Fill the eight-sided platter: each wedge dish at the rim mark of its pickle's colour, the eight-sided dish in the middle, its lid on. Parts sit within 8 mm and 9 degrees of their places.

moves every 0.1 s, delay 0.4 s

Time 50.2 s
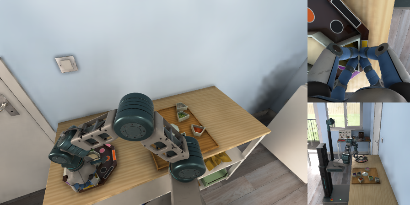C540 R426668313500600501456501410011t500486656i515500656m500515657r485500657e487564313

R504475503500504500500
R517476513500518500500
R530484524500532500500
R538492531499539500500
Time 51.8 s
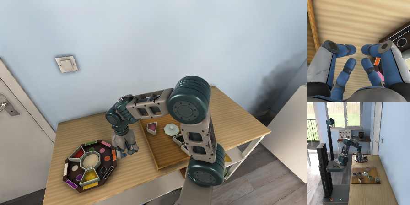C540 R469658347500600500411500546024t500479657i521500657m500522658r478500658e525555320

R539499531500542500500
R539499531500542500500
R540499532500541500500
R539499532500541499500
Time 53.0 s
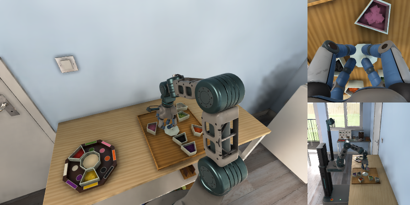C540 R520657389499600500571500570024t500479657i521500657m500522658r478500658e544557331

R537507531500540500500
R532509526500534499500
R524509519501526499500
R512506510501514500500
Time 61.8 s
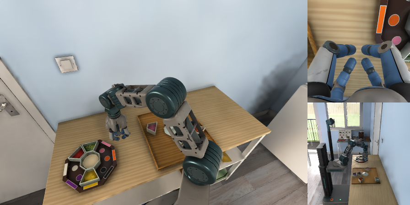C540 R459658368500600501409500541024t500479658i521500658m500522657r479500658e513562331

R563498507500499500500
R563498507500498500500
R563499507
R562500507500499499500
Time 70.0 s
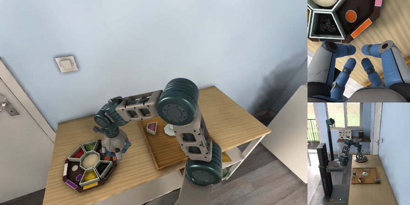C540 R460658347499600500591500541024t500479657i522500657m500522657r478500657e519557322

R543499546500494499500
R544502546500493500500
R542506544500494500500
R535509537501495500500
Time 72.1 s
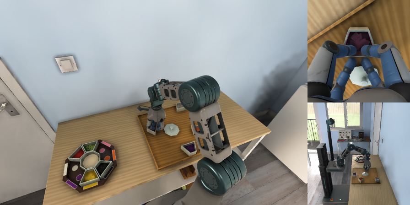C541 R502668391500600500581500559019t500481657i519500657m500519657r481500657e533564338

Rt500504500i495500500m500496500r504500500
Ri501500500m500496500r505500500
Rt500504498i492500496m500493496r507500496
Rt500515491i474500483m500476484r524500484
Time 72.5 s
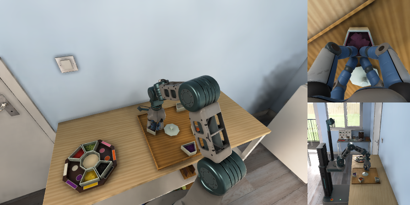C540 R502668391500600500581500559012t500485657i515500657m500515657r485500657e533564338

Rt500525482i460500468m500462469r538500469
Rt500527480i458500463m500460465r541500464
R500498500i459500464m500461466r539500466
R500490500t500525482i460500465
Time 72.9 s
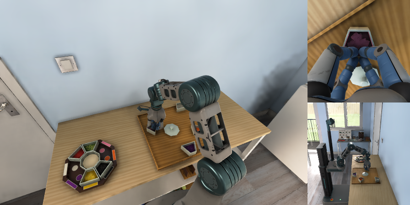C540 R502667391500600500581500559007t500487657i513500657m500513657r487500657e533564338

R498479499500499500500m500462467
R492467497500496500500
R482461493500491500500
R464472486500481500500
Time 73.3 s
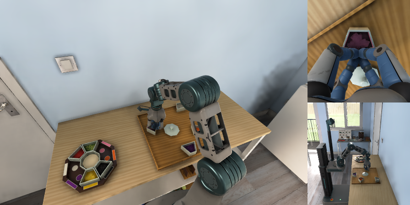C541 R502667391500600500581500559003t500489655i511500656m500511656r489500656e534564337

R448489480500473499500
R440498477500469499500
R439500477499469500500
R440500477499470500500e467509502
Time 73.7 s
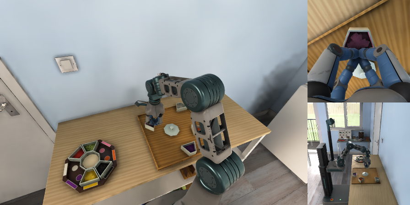C540 R496653389500600500574500567003t500489655i511500656m500511656r490500656e532560333

R440500477500470500500
R440500476500470501500
R440501477500471501500
R443505478500473500500
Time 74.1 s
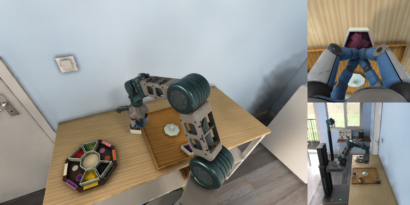C540 R471652379501600500538500593003t500489655i511500656m500511656r490500656e518562333

R448509479500475500500
R458510483500480501500
R471508488500486501500
R485505494500493501500
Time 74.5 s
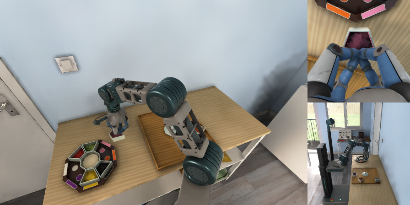C541 R446653369501600500494500600003t500489655i511500656m500511656r490500656e501566333

hold
hold
hold
hold
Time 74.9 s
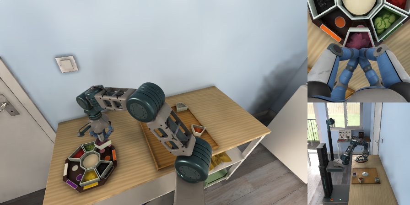C540 R430656362501600500468500595003t500489655i511500656m500511656r490500656e491570332

hold
R500506499
R500514498
R499519498499499500500e496509503
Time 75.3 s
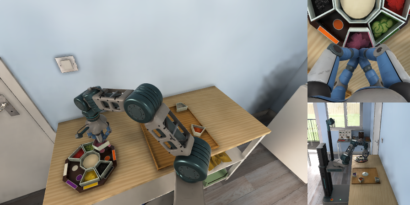C540 R429657362500600500468500595003t500489655i511500656m500511656r490500656e491570333

R499520499e495511504
R500518499500500500500e496509502
R500514499t500519488i467500476m501469477r531500477
R500507500t500507496i488500493m500489493r512500493
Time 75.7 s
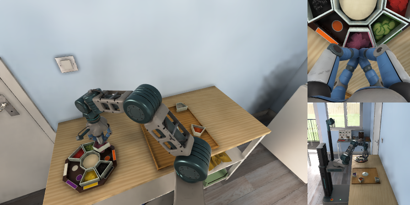C540 R429662362500600500467500594003t500489655i511500656m500511656r490500656e490572333

R500503500t500499500i501500500m500501500r499500500
Rt500497500i503500500m500503500r497500500
Rt500495500i505500500m500505500r495500500
Rt500492500i509500500m500508500r492500500
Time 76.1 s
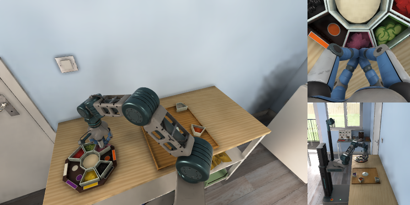C540 R429668361501600500467500594003t500489655i511500656m500511656r489500656e489574334

Rt500491502i510500501m500509501r491500501
R500498500t500495502i506500501m500506501
R501487501r497500501
R505476503500502500500m500500501
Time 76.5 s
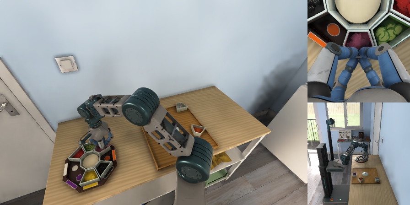C540 R429668361500600500467500594014t500483655i516500657m500516656r484500656e489574334

R521476513500512500500i499500500
R539483524500522500500r501500500
R551491531500527500500
R554496532500529500500
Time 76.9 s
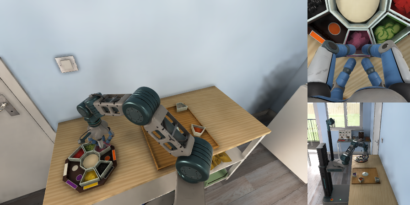C540 R429663362500600500468500595025t500478657i522500657m500522657r478500657e490572333

R554498532500530500500
R554499533500530500500
R554499532500530499500e529499508
R554499533500530499500e529501508
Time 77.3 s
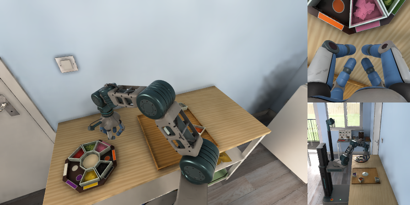C540 R449658374500600500505500600024t500478657i521500657m500521658r479500657e504567336

R554499532500530500500
R554498533500530500500
R553498533500530500500
R553499533500530499500
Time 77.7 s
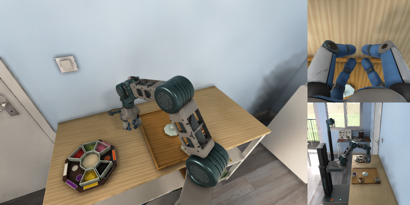C540 R472658388500600500548500588024t500478657i521500657m500521658r479500657e518566339

R554499532500529499500
R554499532500529500500
R554499532501530500500e523510515
R554499533501530499500
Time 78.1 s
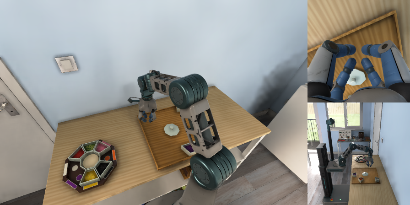C540 R495657402500600499582500557024t500478657i521500657m500521658r479500657e528566344

R554499533500530499500
R553500533500530500500
R553503532501529500500
R551506530501528499500
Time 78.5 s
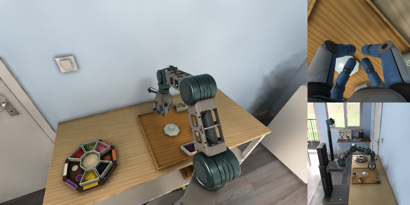C540 R519657416500600499599500516024t500478657i521500657m500521658r479500657e537570350

R542509526500523499500
R531511520500517500500
R516507510501509500500
R505502503501503499500
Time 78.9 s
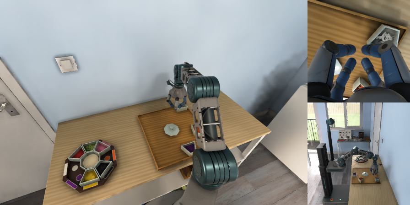C540 R541658430500600499596500473024t500478657i521500657m500521658r479500657e545577360

hold
hold
R499508501e502505499
R498514501501500500500
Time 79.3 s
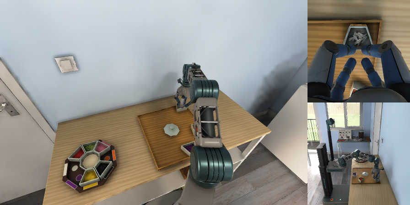C540 R550661435500600499590500457024t500478657i521500657m500521658r479500657e548582365

R498516500
R498513500t500505500i495500500m500495500r504500500
R499508500
Rt500505500i495500500m500495500r505500500
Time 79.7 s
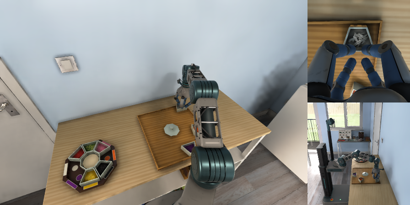C540 R550664435500600500590499457024t500478657i521500657m500521658r479500657e548584365

R500500500t500505500i495500500m500495500r505500500
Rt500505500i495500500m500495500r505500500
Rt500505500i495500500m500494500r505500500
R500500500t500505500i495500500m500499500r505500500
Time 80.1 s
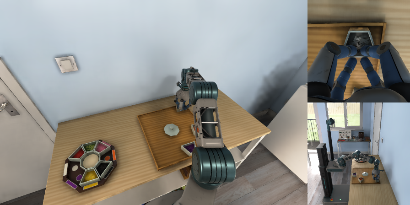C540 R549668435500600500590500457015t500483657i517500657m500517658r482500657e548585365

Rt500506497i491500495m500490495r509500495
Rt500517489i474500482m500473482r526500483
Rt500527480i461500467m500459467r539500468
Rt500528478i459500464m500458463r541500464
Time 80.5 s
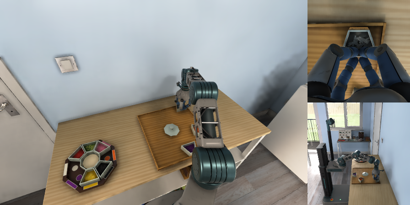C540 R549667435500600500590500457008t500487658i514500658m500514659r486500658e548585365

Rm500459464r540500465
Rt500526480
R500498500m500460465r539500466
R500490500t500526481
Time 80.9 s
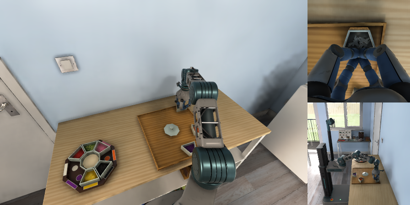C540 R549668435500600500590500457002t500490656i510500656m500511657r489500656e548585365

R499479499501499500500
R495467496500494500500
R489461491500487500500
R477473483500476500500
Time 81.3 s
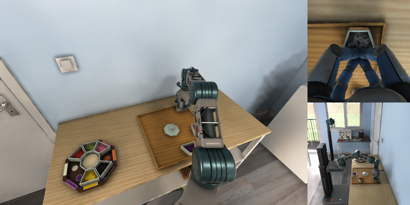C541 R549666435500600500590500457002t500490656i510500656m500511656r489500656e548584365

R468488475500465500500
R463497473499460500500e491485479
R462499474499460500500e491490482
R460500476499460500500
